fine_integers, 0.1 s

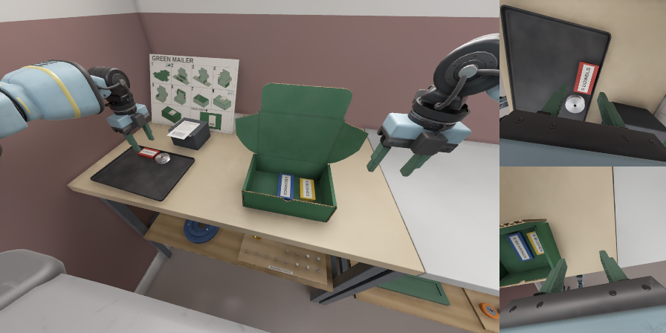R 534 -243 161, 1 -1 -100, -1 -100 1, 62. L 605 497 69, 0 -1 -100, 99 -11 0, 58. Base. Head 12 45. Camera 203 16 436, 69 15 -71, 21 -98 0
53350,-24311,16148,31336,-97,126,6156,60543,49671,6905,23354,20935,-69,5754,0,0,0,2078,7848

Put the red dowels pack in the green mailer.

53408,-24295,16124,31333,-97,115,6156,60816,49829,3005,23370,20928,-66,5397,-5,-3,2,2070,7848
